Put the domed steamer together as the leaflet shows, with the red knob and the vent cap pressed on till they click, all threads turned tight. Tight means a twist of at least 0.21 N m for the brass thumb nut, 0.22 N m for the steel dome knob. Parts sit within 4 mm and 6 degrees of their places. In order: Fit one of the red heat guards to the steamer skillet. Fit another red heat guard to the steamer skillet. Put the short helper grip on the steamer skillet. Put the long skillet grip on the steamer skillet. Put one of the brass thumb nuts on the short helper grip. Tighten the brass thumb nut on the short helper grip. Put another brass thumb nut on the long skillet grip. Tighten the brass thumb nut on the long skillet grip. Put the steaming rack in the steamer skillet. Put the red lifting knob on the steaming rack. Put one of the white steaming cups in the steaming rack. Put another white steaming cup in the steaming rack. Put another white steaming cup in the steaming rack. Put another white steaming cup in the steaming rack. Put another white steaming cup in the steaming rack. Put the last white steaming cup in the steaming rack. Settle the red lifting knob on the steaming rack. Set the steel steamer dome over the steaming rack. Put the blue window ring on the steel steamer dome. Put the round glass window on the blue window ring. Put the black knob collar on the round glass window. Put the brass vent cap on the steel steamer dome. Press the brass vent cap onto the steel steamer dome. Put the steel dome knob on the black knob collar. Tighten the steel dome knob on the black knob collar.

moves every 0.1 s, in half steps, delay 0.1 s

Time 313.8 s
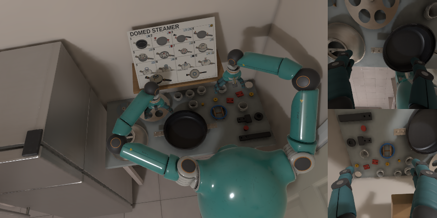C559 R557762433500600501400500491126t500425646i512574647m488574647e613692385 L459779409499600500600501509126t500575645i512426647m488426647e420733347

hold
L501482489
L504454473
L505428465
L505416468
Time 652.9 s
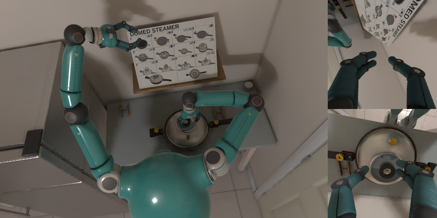C559 R500789408499600500405499469061t500460646i512538647m488538646e575740398 L452660439577549541481456588026t500522646i512479647m488479647e390689369

B528500501
hold
hold
hold
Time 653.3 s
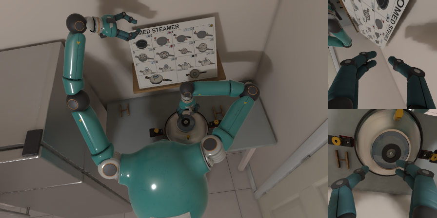C559 R500789412499600501405499469061t500460646i512538647m488538646e574740406 L451659443577549541481456588026t500522646i512479647m488479647e389689376

hold
hold
hold
hold
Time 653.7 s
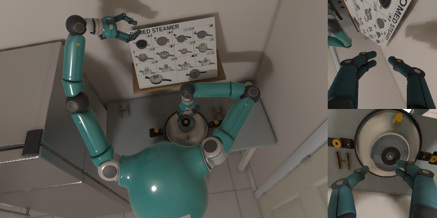C559 R500789411499600501405499469061t500460646i512538647m488538646e575740406 L451659442577549541481456588026t500522646i512479647m488479647e389689376

hold
hold
hold
R534512527500510500500 L500500503
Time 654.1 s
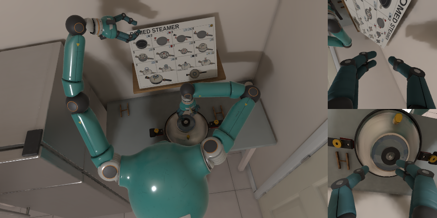C559 R500789411499600501405499469061t500460646i512538647m488538646e575740406 L451659442577549541481456588026t500522646i512479647m488479647e389689376

R568522550503518500500
R588526562503522500500
R591526566506524501500 L503500497
R592526567511526501500
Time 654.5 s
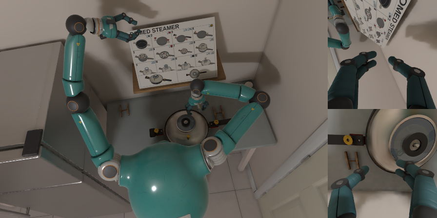C559 R520795426499600504401499487061t500460646i512538647m488538646e587742394 L452659442577549541481456588026t500522646i512479647m488479647e389689376

R591526566518526503500
R593526564527526504500
R595526565532526505500
R593526564535524505500
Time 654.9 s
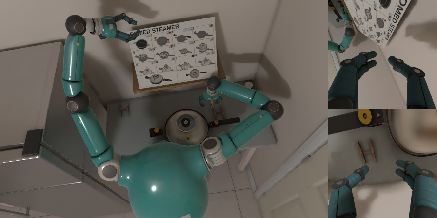C559 R540800440498597524400496506061t500460646i512538647m488538646e597740378 L452659442577549541481456588026t500522646i512479647m488479647e389689376

R593526564532524508500
R592526567521524507500
R589524567507524505500
R584522563483524501500e488522540
